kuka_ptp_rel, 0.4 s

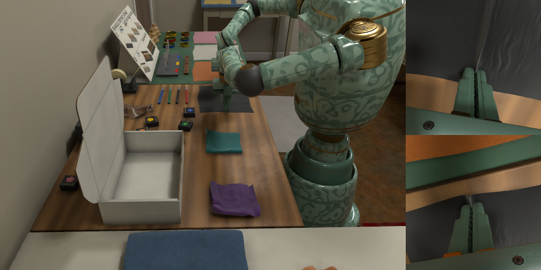R joints 84 59 -97 117 98 -90 -1, 420 -266 15, 0 -1 -100, -100 1 0, 2. L joints 83 4 -95 90 103 -101 28, 421 -51 15, 0 0 -100, -100 2 0, 2. Torso joints 266. Base. Camera 532 1061 648, -1 -82 -57, -100 2 0

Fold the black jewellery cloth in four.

R: PTP_REL {A1 4.09, A2 1.58, A3 0.96, A4 3.16, A5 5.48, A6 -4.27, A7 2.18}
R: GRIP(0.0)
L: PTP_REL {A1 4.13, A2 0.34, A3 0.94, A4 2.81, A5 4.96, A6 -2.26, A7 2.78}
L: GRIP(0.0)
